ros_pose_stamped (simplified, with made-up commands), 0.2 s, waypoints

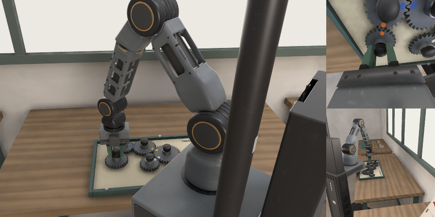R 405 21 63, 0 0 -100, -74 -67 0, 28. Base. Camera -186 577 710, 50 -70 -51, -81 -59 2
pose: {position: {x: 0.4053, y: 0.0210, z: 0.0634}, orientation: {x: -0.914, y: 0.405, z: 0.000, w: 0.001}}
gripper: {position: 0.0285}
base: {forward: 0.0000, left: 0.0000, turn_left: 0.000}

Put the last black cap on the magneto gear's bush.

pose: {position: {x: 0.4059, y: 0.0212, z: 0.0611}, orientation: {x: -0.914, y: 0.405, z: -0.001, w: 0.001}}
gripper: {position: 0.0424}
